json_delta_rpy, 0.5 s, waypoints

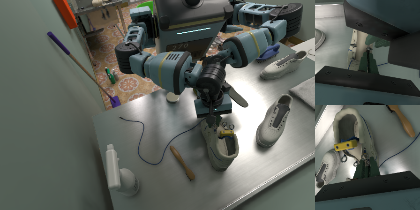R 627 -62 1034, 18 17 -97, -17 -97 -20, 16. L 591 -49 1011, 63 -12 -76, -19 -98 0, 4. Base. Camera 886 -278 1560, -60 4 -80, 17 98 -8

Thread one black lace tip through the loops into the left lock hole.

{"right": {"position": {"x": -2.4, "y": 2.1, "z": -4.8}, "rotation": {"roll": -3.3, "pitch": -15.9, "yaw": 0.9}}, "left": {"position": {"x": 6.3, "y": -2.1, "z": -3.2}, "rotation": {"roll": -3.4, "pitch": -17.0, "yaw": 0.2}, "grip": 0.00}, "base": {"forward": -0.2, "left": -0.3, "turn_left": 0.0}}
